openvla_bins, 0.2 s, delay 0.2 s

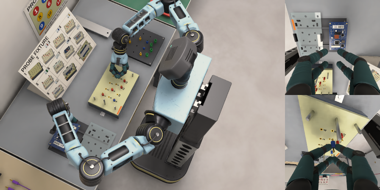R -125 -108 1701, -10 77 63, 99 14 -2, 5, tips 19 -8 129, 19 12 130, -19 5 130, -19 -4 130. L -355 130 1537, -4 36 93, -90 -42 12, 22, tips 19 19 131, 19 -19 131, -19 -19 131, -19 19 131. Base. Camera 1672, 4 -36 -93

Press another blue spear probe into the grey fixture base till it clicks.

128 128 129 129 128 127 0 128 126 130 128 130 130 128 130 130 128 126 130 128 128 128 128 128 128 50 128 128 128 128 128 128 128 128 128 128 128 128 128 128 128
